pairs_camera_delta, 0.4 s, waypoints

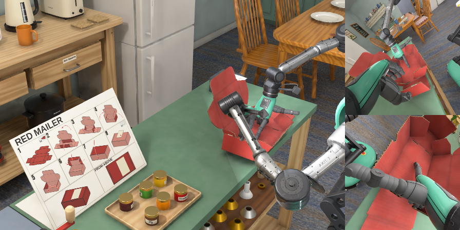R 396 45 1882, 24 66 72, -60 68 -42, 80, tips 122 1 32, 29 158 68, 6 34 82, -9 30 78, -19 32 72. L 256 57 1602, 7 78 63, -47 58 -67, 51, tips 15 -12 124, 21 -78 125, 4 -78 125, -12 -77 121, -28 -79 110. Base. Camera 1805, 1 -86 -50

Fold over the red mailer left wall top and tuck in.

R: position x=+2 y=+6 z=+4 rotation rx=+2.8 ry=+1.0 rz=-2.3 grip=-1 thumb thumb_x=+0 thumb_y=-1 thumb_z=+0 index index_x=+1 index_y=-1 index_z=+4 middle middle_x=+0 middle_y=+0 middle_z=+0 ring ring_x=-1 ring_y=+0 ring_z=+0 little little_x=+1 little_y=+0 little_z=+0 | L: position x=-27 y=+34 z=-23 rotation rx=+14.3 ry=+0.2 rz=-8.4 grip=-1 thumb thumb_x=+0 thumb_y=-3 thumb_z=+0 index index_x=+0 index_y=-1 index_z=+0 middle middle_x=+0 middle_y=-1 middle_z=+0 ring ring_x=-1 ring_y=-3 ring_z=+0 little little_x=+0 little_y=-2 little_z=+0 | base forward=+0 left=+0 turn_left=+0.0
